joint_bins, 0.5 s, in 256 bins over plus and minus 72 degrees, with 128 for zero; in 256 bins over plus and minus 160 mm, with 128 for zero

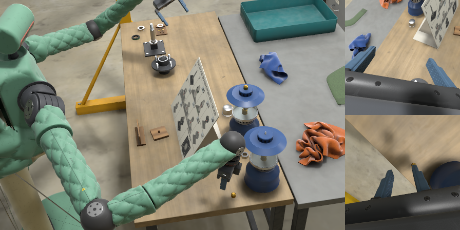R joints -35 82 42 97 -90 101 -124, 555 -783 113, -8 10 -99, 80 60 0, 40. L joints 70 28 -39 98 -92 84 -40, 838 29 351, 19 -72 -66, -95 3 -31, 110. Torso joints 629. Camera -62 -1667 1388, 33 68 -65, 86 -50 -8

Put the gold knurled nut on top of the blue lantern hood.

126 132 121 128 123 116 95 92 128 128 128 128 128 128 128 255 128
